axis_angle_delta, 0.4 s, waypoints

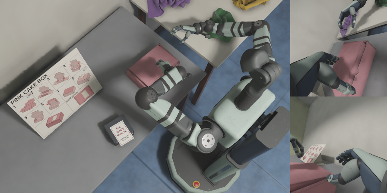R 553 -189 150, 5 90 -44, 77 25 59, 50, tips 12 8 104, 18 70 105, 4 71 105, -10 71 102. L 462 8 152, 14 2 -99, -90 42 -12, 81, tips 12 10 103, 18 -86 105, 3 -90 105, -11 -90 103. Base. Camera 42 614 1585, 25 -28 -93, -71 -70 2

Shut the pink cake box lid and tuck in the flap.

right rotation: -0.99 -0.17 0.01 0.1; gripper: 5.0; thumb: 0.0 0.0 0.0; index: 0.0 0.0 0.0; middle: 0.0 0.0 0.0; ring: 0.0 0.0 0.0
left position: -0.5 0.3 -2.3; rotation: -0.29 -0.66 -0.69 1.4; thumb: 0.0 0.0 0.0; index: 0.0 -0.3 0.0; middle: 0.0 0.1 0.0
base: 0.0 0.0 0.0
